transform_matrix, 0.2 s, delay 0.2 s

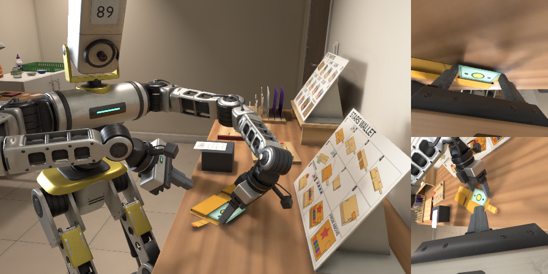R 453 2 140, 19 75 -64, 62 -60 -51, 0. L 487 142 20, -51 -6 -86, 9 -100 2, 91. Base. Camera 990 -481 505, -67 67 -32, 71 71 1
right matrix: 0.760 0.622 0.191 0.453 0.299 -0.595 0.746 0.002 0.577 -0.509 -0.638 0.140; gripper: 0.000
left matrix: 0.853 0.093 -0.514 0.487 0.070 -0.996 -0.064 0.142 -0.517 0.019 -0.856 0.020; gripper: 0.091
base: 0.000 0.000 0.000

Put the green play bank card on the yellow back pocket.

right matrix: 0.759 0.622 0.192 0.453 0.300 -0.596 0.745 0.002 0.577 -0.509 -0.639 0.140
left matrix: 0.842 0.092 -0.532 0.452 0.065 -0.995 -0.069 0.140 -0.536 0.023 -0.844 0.019; gripper: 0.085
